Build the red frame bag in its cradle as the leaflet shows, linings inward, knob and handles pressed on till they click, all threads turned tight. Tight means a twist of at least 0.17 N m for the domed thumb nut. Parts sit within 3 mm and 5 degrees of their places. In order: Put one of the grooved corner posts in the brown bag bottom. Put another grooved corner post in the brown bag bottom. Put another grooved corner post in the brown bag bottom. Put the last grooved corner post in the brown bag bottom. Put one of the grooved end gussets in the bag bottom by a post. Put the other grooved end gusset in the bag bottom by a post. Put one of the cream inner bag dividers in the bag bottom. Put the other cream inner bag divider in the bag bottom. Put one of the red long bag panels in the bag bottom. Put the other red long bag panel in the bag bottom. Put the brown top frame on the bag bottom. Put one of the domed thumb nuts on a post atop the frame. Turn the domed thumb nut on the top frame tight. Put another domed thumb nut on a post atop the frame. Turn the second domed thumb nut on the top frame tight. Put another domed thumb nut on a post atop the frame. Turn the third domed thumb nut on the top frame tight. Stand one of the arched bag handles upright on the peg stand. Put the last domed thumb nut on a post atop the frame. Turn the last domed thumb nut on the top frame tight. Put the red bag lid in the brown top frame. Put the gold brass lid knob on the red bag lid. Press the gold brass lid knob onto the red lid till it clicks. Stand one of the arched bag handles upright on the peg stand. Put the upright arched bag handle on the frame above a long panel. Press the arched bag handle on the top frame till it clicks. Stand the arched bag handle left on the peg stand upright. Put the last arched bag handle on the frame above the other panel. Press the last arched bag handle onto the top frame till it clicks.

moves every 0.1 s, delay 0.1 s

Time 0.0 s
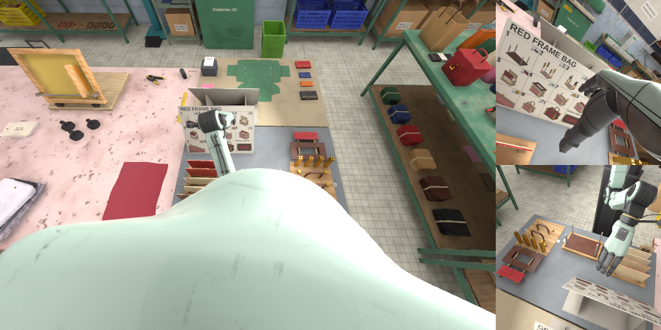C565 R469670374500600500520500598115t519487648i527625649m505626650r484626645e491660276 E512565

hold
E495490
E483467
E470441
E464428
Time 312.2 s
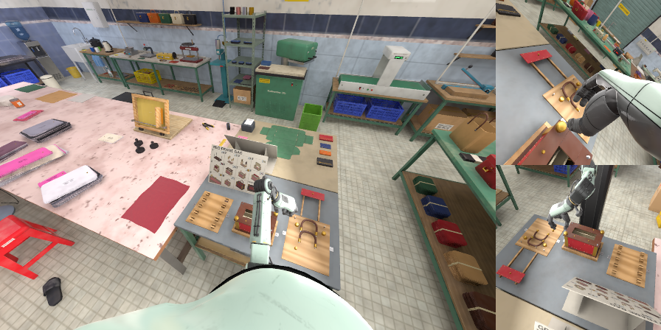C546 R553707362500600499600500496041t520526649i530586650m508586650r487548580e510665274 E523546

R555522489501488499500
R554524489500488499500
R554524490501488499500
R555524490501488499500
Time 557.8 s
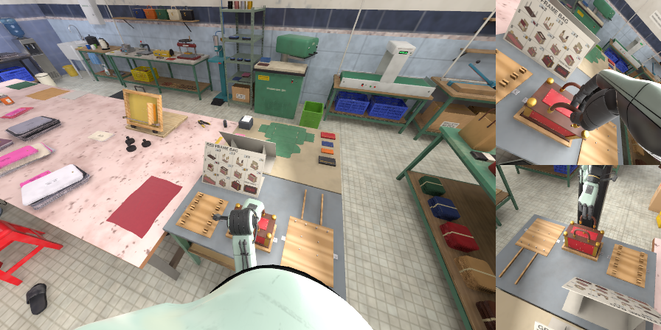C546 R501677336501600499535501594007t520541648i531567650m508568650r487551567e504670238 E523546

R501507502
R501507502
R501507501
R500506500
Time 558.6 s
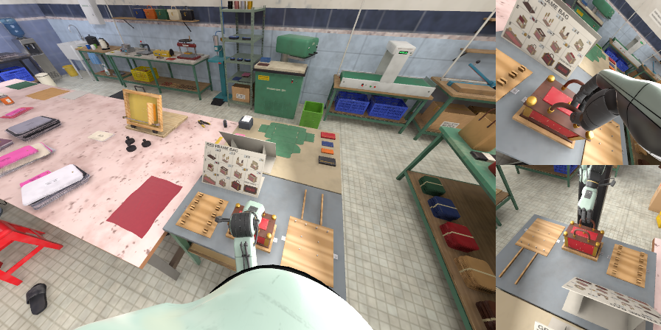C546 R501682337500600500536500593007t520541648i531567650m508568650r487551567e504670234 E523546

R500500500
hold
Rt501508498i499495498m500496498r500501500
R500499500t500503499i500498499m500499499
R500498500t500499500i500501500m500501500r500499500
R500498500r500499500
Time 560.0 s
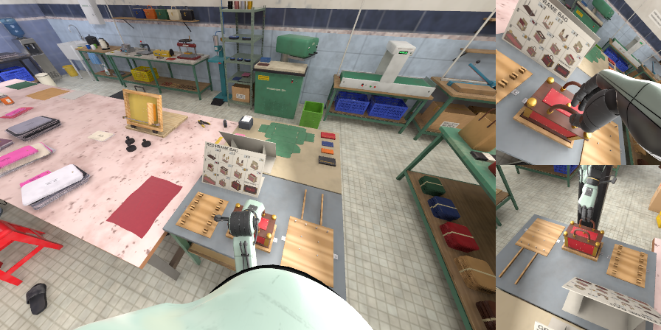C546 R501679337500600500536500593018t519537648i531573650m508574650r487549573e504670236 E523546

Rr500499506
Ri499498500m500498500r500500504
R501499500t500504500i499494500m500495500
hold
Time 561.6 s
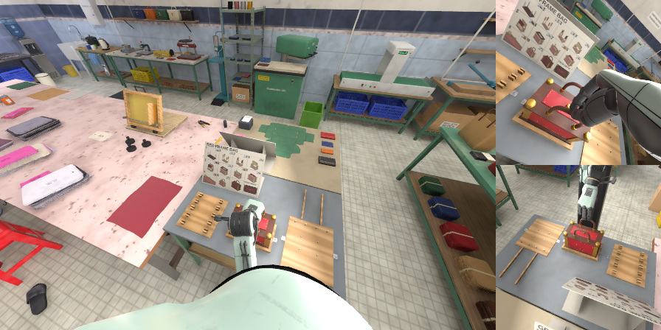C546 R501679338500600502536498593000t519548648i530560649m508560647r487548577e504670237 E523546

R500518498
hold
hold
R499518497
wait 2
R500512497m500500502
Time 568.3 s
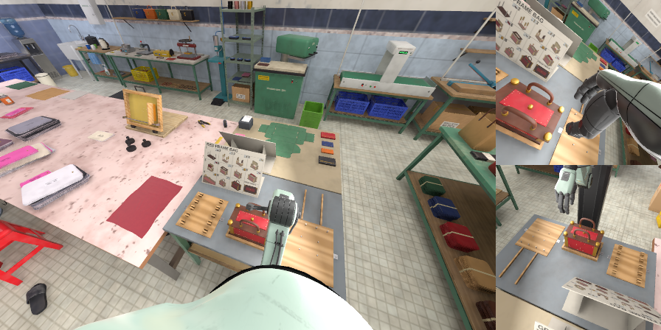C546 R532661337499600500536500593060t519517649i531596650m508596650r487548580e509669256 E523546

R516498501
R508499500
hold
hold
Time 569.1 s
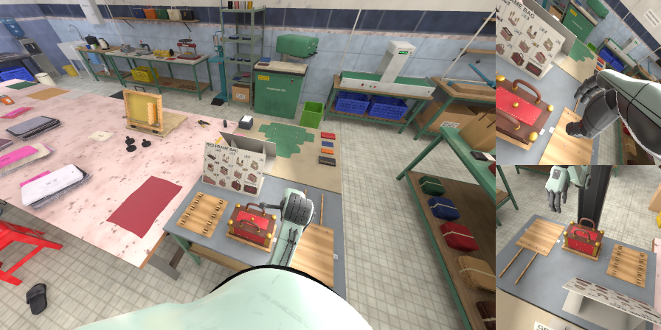C546 R539660338500600500536500593060t519517649i531596650m508596650r487548580e510669258 E523546

hold
hold
hold
hold
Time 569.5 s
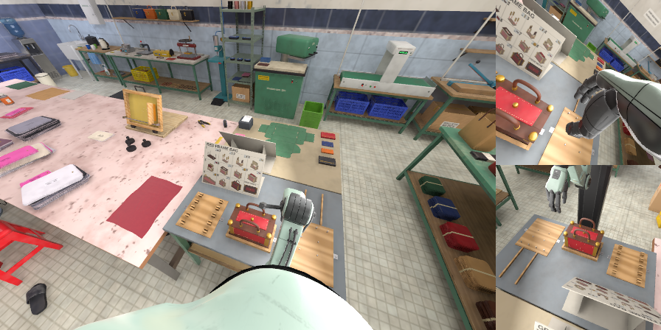C546 R539660338500600500536500593060t519517649i531596650m508596650r487548580e510669258 E523546

done
